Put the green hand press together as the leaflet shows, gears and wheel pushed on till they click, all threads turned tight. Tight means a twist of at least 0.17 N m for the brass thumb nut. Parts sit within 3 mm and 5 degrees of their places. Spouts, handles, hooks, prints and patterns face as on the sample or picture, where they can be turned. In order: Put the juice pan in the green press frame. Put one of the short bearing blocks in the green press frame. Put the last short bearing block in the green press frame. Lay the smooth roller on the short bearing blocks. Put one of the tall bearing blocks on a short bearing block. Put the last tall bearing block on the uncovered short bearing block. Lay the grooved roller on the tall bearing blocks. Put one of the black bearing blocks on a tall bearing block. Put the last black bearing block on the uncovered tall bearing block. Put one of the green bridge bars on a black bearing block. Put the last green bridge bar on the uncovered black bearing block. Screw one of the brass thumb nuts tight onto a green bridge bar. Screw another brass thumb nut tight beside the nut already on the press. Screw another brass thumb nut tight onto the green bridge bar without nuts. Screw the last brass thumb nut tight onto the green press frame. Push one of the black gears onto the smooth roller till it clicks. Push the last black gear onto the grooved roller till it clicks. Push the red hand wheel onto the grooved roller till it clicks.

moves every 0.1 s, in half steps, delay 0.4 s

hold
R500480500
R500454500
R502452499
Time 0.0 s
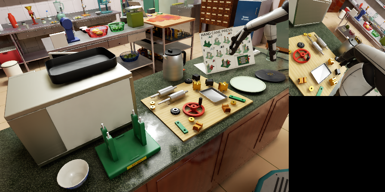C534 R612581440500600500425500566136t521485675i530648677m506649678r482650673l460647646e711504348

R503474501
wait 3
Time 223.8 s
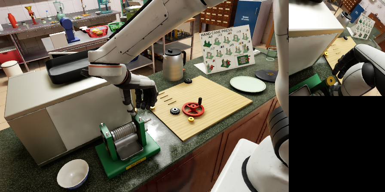C534 R478610393502600500549499587031t518538677i530590678m506591678r482591673l461594655e548496330

R535496474t499499500
R551498473
R548498470m500495499
R539498493m500498500
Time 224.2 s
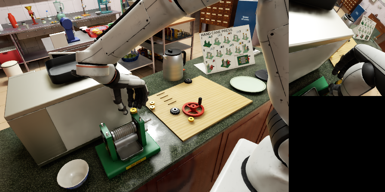C534 R472610394502600500549499587026t522543676i530590678m506591678r482591673l461594655e544498331

R528498524m500500501
R498500533i500498499m500501500
R468500524
R455500526
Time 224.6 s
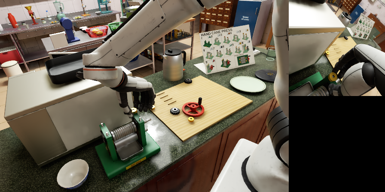C534 R480609389501600501549499587029t521542677i530595679m506591678r482591673l461594655e552494328

R457500533t504503500
R466500511t504505499
R474498476t502505499
R504496463t500501500i500501501
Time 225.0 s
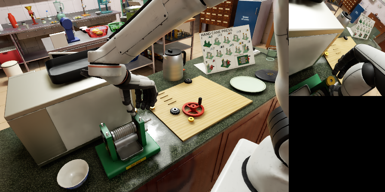C534 R480609393502600500549499587030t518539677i530590678m506591678r482591673l461594655e551495329

R535498474
R550498474m500496499
R548498470m500495499
R542498494i500497499m500498500
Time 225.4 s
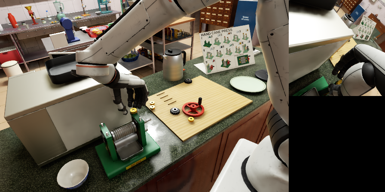C534 R472610394502600500549499587026t522543676i530590677m506591678r482591673l461594655e544498331

R530498523499498498500m499500500
R508498530499486498500m500501500
R490500517500472500500
R479498505500466500500
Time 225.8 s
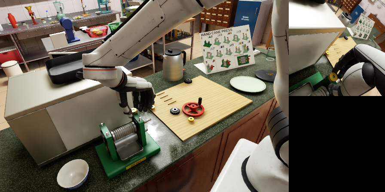C534 R480609389502600501549499587029t522543677i530595679m506591678r482591673l461594655e552494328

R477498501500464500500
R482498498500462500500
R487498494499464503500
R495498496499478503500t502502499
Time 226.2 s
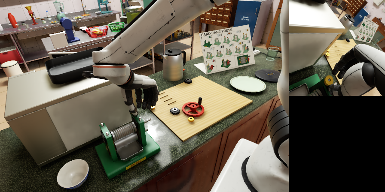C534 R482609393502600500540499592028t520541677i530590678m506591678r482591673l461594655e555493328

hold
hold
R502498499
R502498499500500500500t500499500i500498500m500498500r500498500l500497500
